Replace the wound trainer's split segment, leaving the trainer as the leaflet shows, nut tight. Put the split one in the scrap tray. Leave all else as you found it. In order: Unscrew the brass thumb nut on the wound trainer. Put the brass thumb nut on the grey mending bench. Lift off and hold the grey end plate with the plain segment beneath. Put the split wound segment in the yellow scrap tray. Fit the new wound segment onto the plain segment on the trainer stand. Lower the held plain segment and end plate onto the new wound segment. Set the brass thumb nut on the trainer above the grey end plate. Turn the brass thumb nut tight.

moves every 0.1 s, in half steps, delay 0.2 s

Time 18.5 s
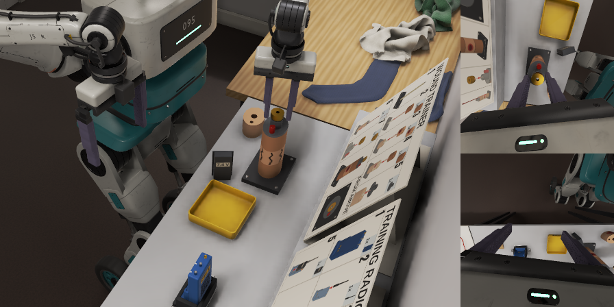C546 R455706452500600500555500583128e382651465 L540722496500600500405500532040e555657569

L500500500500610500500
L498500501502610499500
L498500501502608499500
L499500498500608500500e505514496
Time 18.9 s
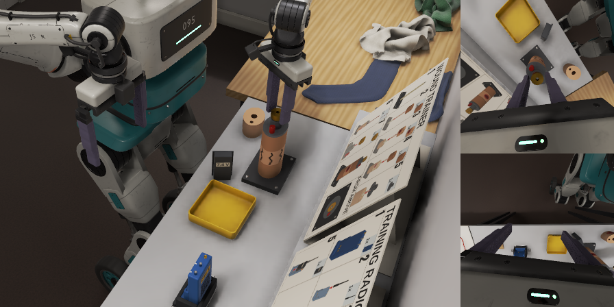C546 R455706452500600500555500583128e382651465 L540722496500600500461500592040e558663568

L500500500500608500500
L500500500500608500500
L500500500502608499500
L500502500502608499500
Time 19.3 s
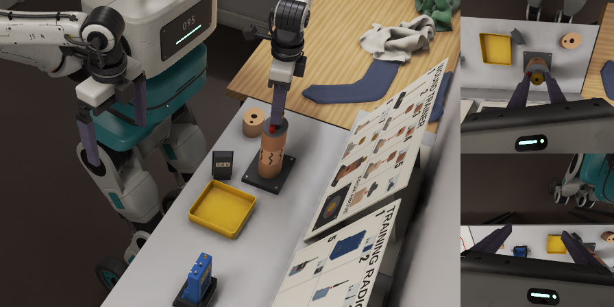C546 R455706452500600500555500583128e382651465 L540722496500600500542500591040e560667568

L500502500500608500500
L500500500500602500460
L500500500500568500500e499502498
L500500500500532500500
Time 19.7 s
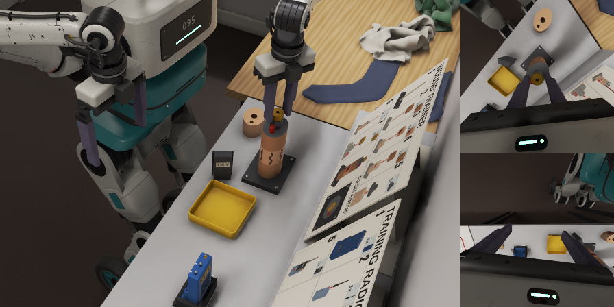C546 R455706452500600500555500583128e382651465 L540722496500600500595500531040e561671566

hold
hold
L500498500500494500500
L500498500500482500500
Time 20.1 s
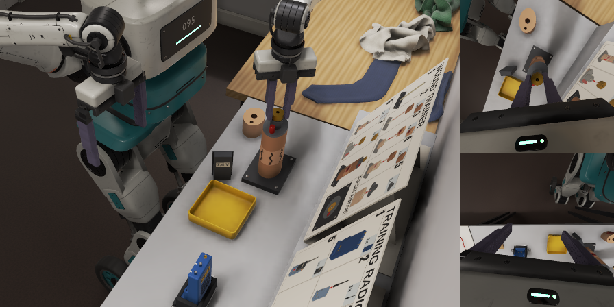C546 R455706452500600500555500583128e382651465 L540723496500600500598500517029e560671567

L500498500500446500500
L500498500500410500500
L500498500500394500500
L500498500500390500500
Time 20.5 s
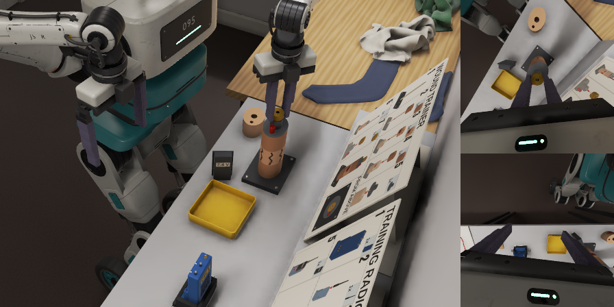C546 R455706452500600500555500583128e382651465 L540723496500600500584500555029e560669567

L500498500500392500500
L500498500500392500500e493478504
L500498500500390500500
L500498500500392500500
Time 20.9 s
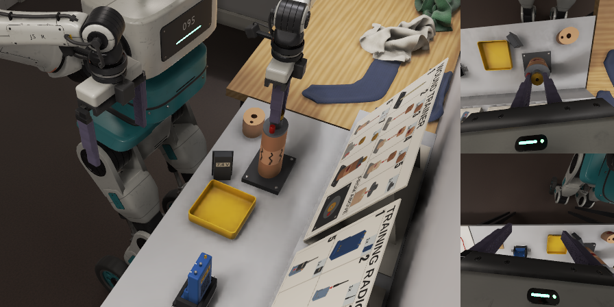C546 R455706452500600500555500583128e382651465 L540722496500600500516500599029e559665568

L500498500500392500500
L500498500500390500500e489476506
L500498500500392500500
L500498500500392500500
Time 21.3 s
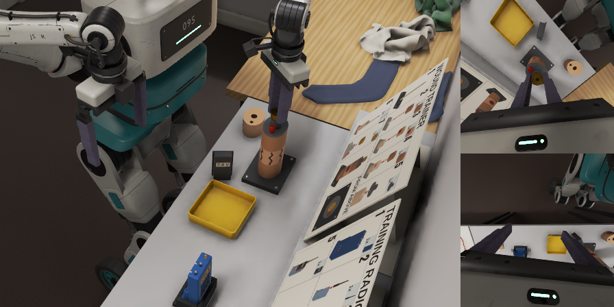C546 R455706452500600500555500583128e382651465 L540722496500600500437500577029e557661569

L500498500500392500500
L500498500500392500500
L500498500499390498500e485472505
L500498500499390498500
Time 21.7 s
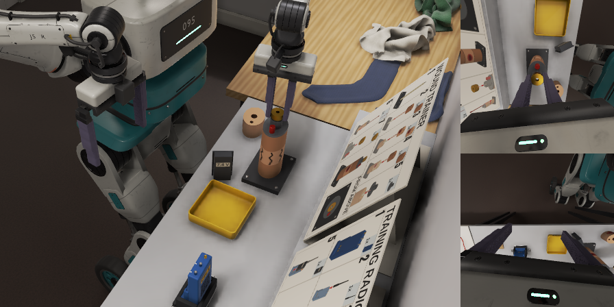C546 R455706452500600500555500583128e382651465 L540722496500600500400500505029e555657569

L500498500500392500500
L500498500500392500500
L500500500499392498500e475470502
L500500500500392500500
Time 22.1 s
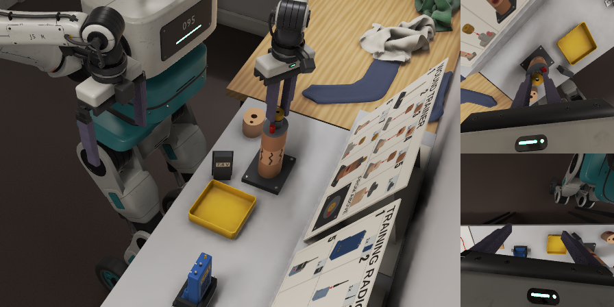C546 R455706452500600500555500583128e382651465 L540722496500600500429500429029e551651570

L500500500500392500500
L500500500500392500500
L500500500500390500500
L500500500500390500500e468472498
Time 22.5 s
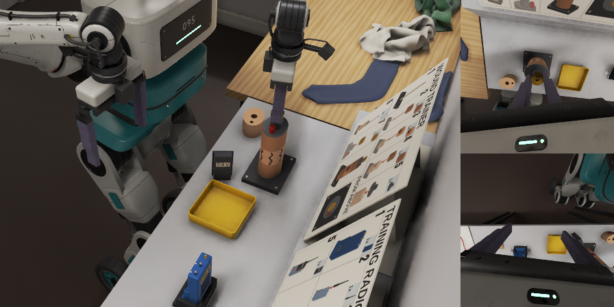C546 R455706452500600500555500583128e382651465 L540722496500600500505500400029e546646570

L501500502500392500500
L501500502500400500511
L501500502500438500500
hold
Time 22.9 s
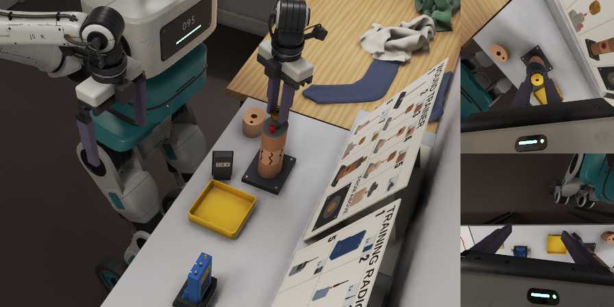C546 R455706452500600500555500583128e382651465 L540722496500600500576500436029e539640570

L500500500502498499500
hold
L500500500500500500500
hold
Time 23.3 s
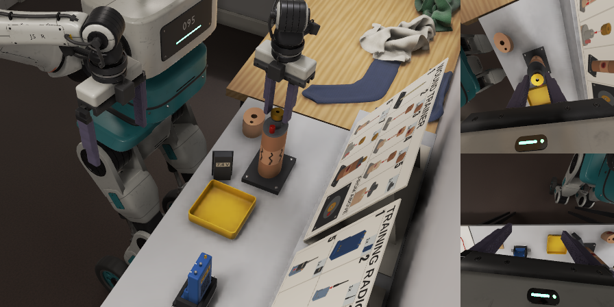C546 R455706452500600500555500583128e382651465 L540722496500600501582500443040e538640569

hold
hold
L500498500500546500500
L500498500500594500500
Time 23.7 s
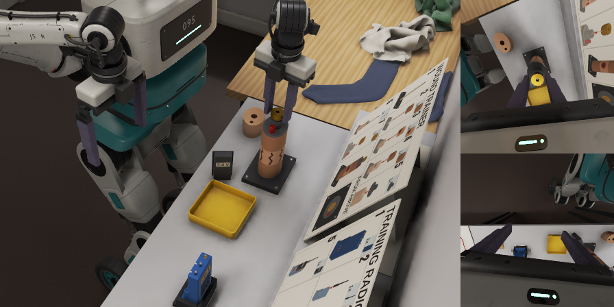C546 R455706452500600500555500583128e382651465 L540722496500600500582500443040e538640569

L502500499500608500500
L500502500500608500500
L499500498500608500500
L500500500500608500500e521522502
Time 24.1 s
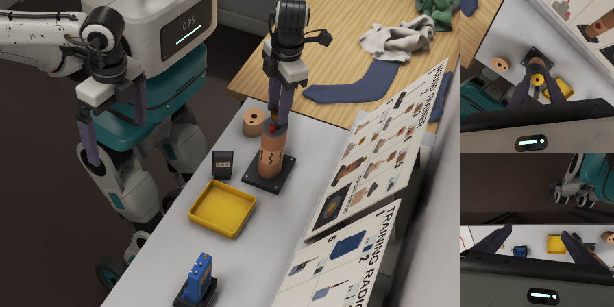C546 R455706452500600500555500583128e382651465 L540722496500600500519500402040e545645570

L500500500500608500500
L498500501500608500500
L500500500500608500500
L502500499500608500500
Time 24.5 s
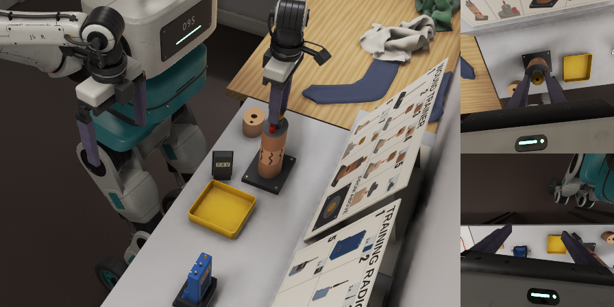C546 R455706452500600500555500583128e382651465 L540722496500600500440500420040e550650570

L500500500500608500500e516522497
L500502500500608500500
L500502500502610499500
L500500500502610499500
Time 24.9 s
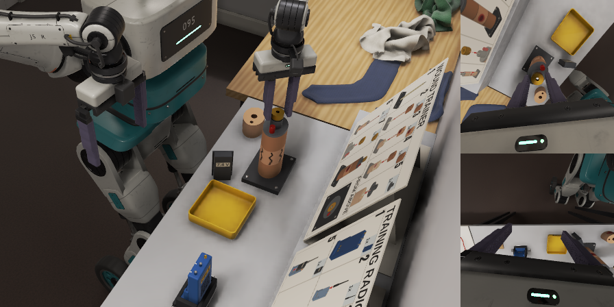C546 R455706452500600500555500583128e382651465 L540722496500600500400500491040e554656570

L500500500501608502500e510518497
L500500500501608502500
L500500500500608500500
L500500500500608500500
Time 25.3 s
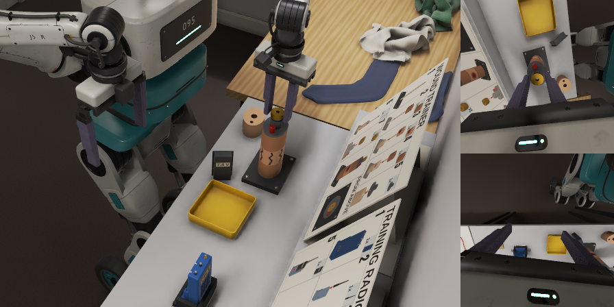C546 R455706452500600500555500583128e382651465 L540722496500600500427500568040e557660569

L500500500500608500500
L500500500500608500500
L500500500500608500500e505512494
L500500500502608499500
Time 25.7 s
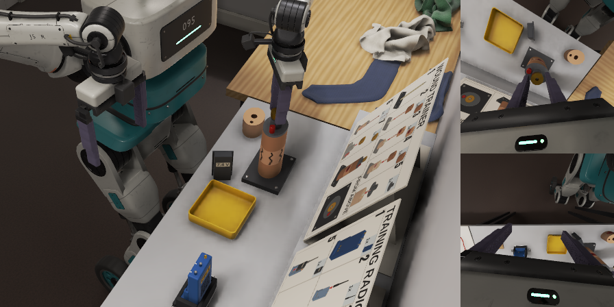C546 R455706452500600500555500583128e382651465 L540722496500600500502500600040e559666568

L500502500502608499500
L497502499500610500500
L500500500500610500500
L500498500500602500460
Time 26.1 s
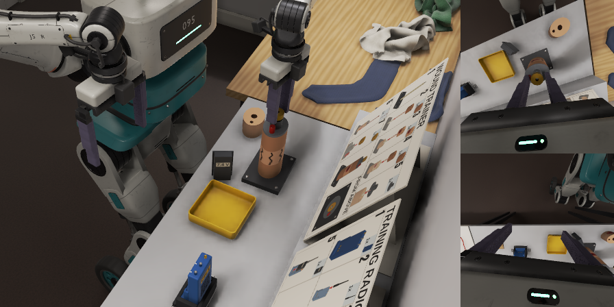C546 R455706452500600500555500583128e382651465 L540722496500600500576500566040e560669567

L500500500500566500500
L500500500500530500500
L500500500500510500500
hold
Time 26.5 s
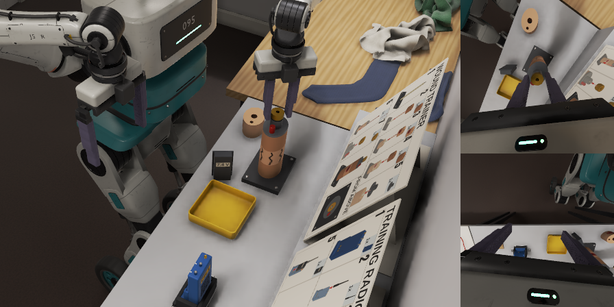C546 R455706452500600500555500583128e382651465 L540722496500600500598500519029e561671566

L500500500500494500500
L500500500500482500500
L500500500500446500500
L500500500500410500500e495480506
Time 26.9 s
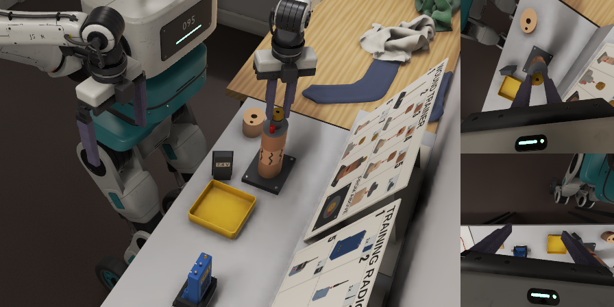C546 R455706452500600500555500583128e382651465 L540722496500600500597500524029e560671566

L500500500500394500500
L500500500500392500500
L500500500500392500500
L500500500500390500500
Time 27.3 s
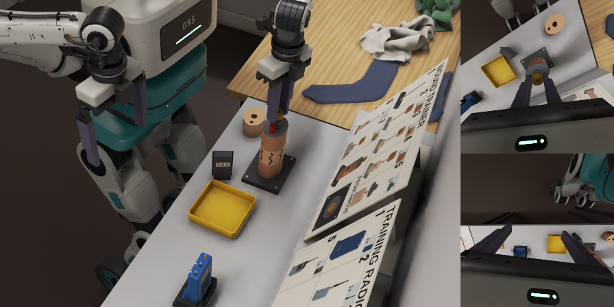C546 R455706452500600500555500583128e382651465 L540722496500600500554500584029e560667567

L500500500500390500500
L500500500500392500500
L500500500500392500500e489474506
L500500500500392500500
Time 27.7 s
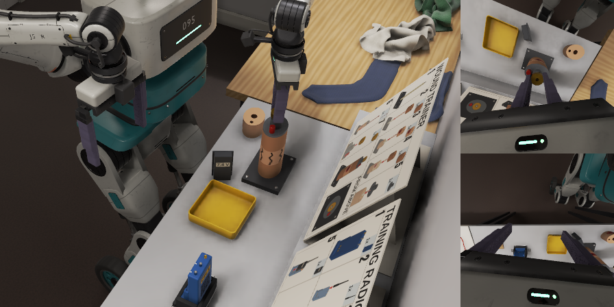C546 R455706452500600500555500583128e382651465 L540722496500600500474500597029e559664568

L500500500500392500500
L500500500500392500500
L500500500500390500500
L500500500500390500500
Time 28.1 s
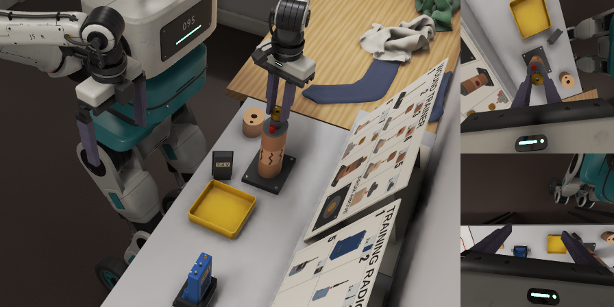C546 R455706452500600500555500583128e382651465 L540722496500600500411500545029e556659569

L500500500500392500500
L500500500500392500500e482472504
L500500500500392500500
L500500500500392500500
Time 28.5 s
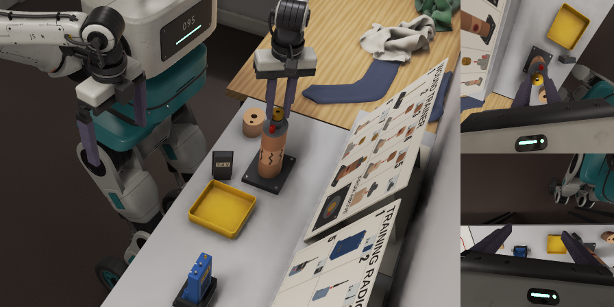C546 R455706452500600500555500583128e382651465 L540722496500600500407500464029e553654570

L500500500500392500500
L500500500500392500500
L500500500500390500500e475472500
L500500500500390500500
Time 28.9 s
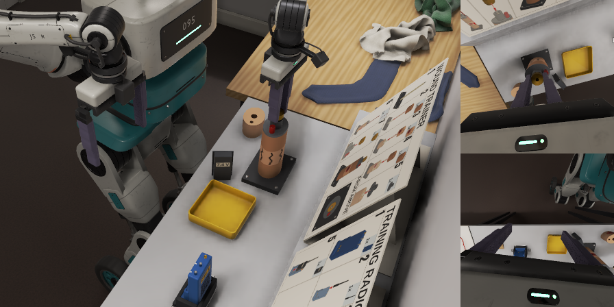C546 R455706452500600500555500583128e382651465 L540722496500600500464500407029e549649570

L500500500500392500500
L500500500500392500500
L500500500500392500500
L500500500500400500511
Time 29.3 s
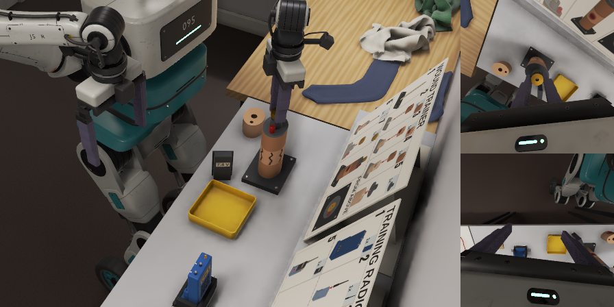C546 R455706452500600500555500583128e382651465 L540722496500600500546500411029e543643570

L500500500500438500500
L500500500500478500500
hold
hold
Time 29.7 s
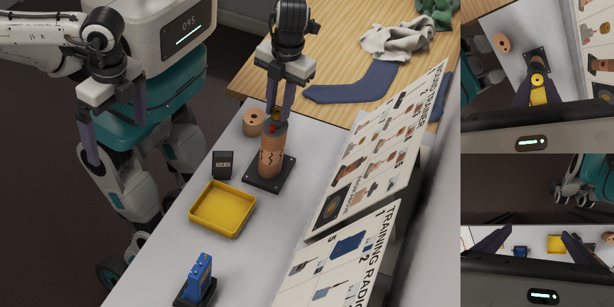C546 R455706452500600500555500583128e382651465 L540722496500600500582500443029e539640570

hold
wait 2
L500500500500548500500
L500500500500594500500e524516503
L502500499500608500500
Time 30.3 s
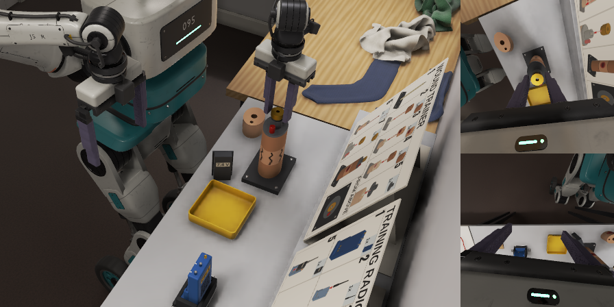C546 R455706452500600500555500583128e382651465 L540722496500600500579500439040e541641570

L500500500500608500500
L500500500500608500500
L500500500500608500500
L500500500500608500500
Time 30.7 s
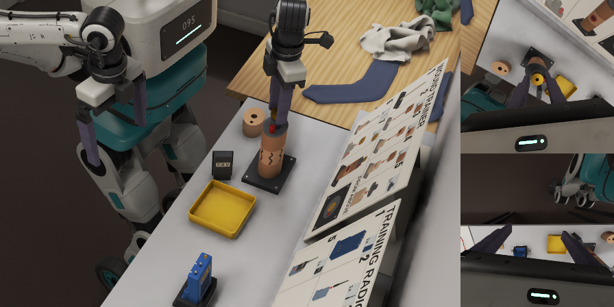C546 R455706452500600500555500583128e382651465 L540722496500600500509500400040e547646570

L500500500500608500500
L500500500500608500500e516520499
L500502500500608500500
L500502500500608500500
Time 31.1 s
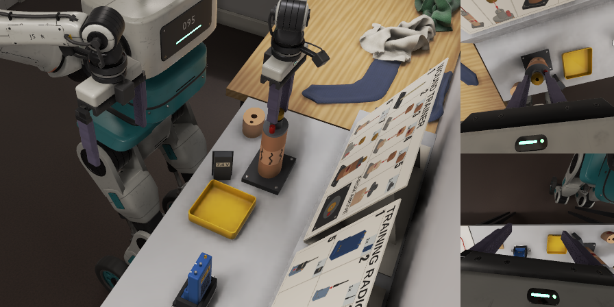C546 R455706452500600500555500583128e382651465 L540722496500600500432500427040e552652570

L500500500500608500500
L500500500500608500500
L500500500500608500500
L500500500500608500500e508516498
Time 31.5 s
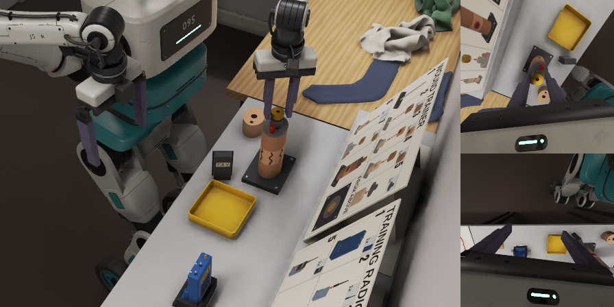C546 R455706452500600500555500583128e382651465 L540722496500600500400500502040e556658569

L500500500500608500500
L500500500500610500500
L500500500502610499500
L500502500502608499500
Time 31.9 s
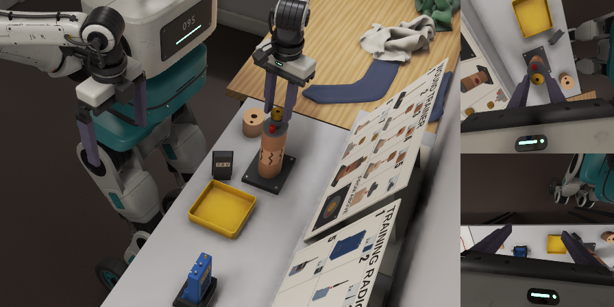C546 R455706452500600500555500583128e382651465 L540722496500600500434500575040e558662569

L500502500500608500500
L500500500500608500500
L500500500502602499460e501508496
L500500500500574500500
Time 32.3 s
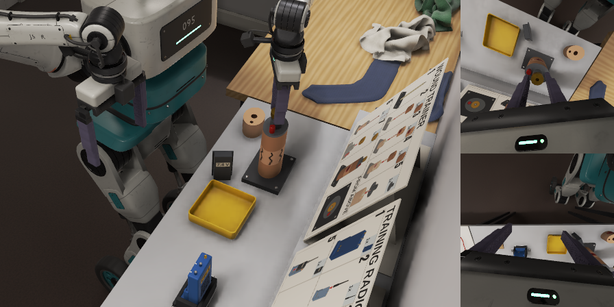C546 R455706452500600500555500583128e382651465 L540722496500600500512500599040e559667567

L500500500500540500500
L500500500500518500500
R503500501500502500460
R513502502507508502460
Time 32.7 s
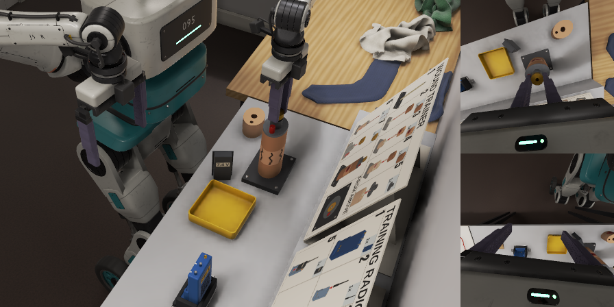C546 R455706452500600500555500583128e382651465 L540722496500600500557500582029e560668567

R524504503512516505460 L500500500500492500500
R533506504516524505500 L500498500500454500500
R540506506520530504460 L500498500500416500500
R542506506520530504481e545490471 L500498500500400500500
